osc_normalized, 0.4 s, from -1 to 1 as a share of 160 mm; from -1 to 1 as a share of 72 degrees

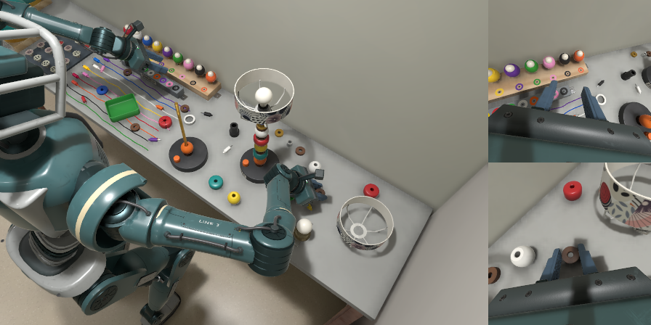R 510 -490 18, 54 -46 -71, -64 -77 1, 32. L 531 163 160, 61 -35 -71, -50 -87 0, 47. Base. Camera -42 -616 1026, 42 32 -85, 60 -80 -1

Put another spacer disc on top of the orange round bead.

[0.000, 0.000, 0.075, 0.000, 0.000, 0.000, 0.55, 0.000, 0.000, 0.000, 0.000, 0.000, 0.000, 0.14, 0.000, 0.000, 0.000]
